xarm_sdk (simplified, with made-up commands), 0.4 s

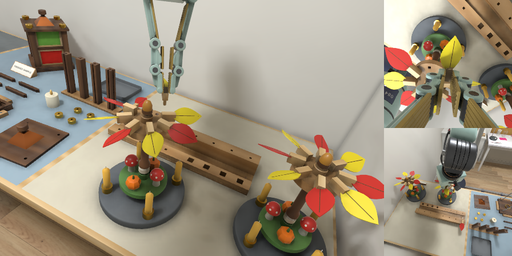R 728 -13 281, -29 -22 -93, 57 -82 1, 11. Camera 303 -232 512, 77 26 -58, 42 -90 15
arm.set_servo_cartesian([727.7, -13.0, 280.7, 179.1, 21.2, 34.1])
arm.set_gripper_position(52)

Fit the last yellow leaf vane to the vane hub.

arm.set_servo_cartesian([697.3, 14.7, 293.9, 180.2, 21.9, 40.4])
arm.set_gripper_position(0)
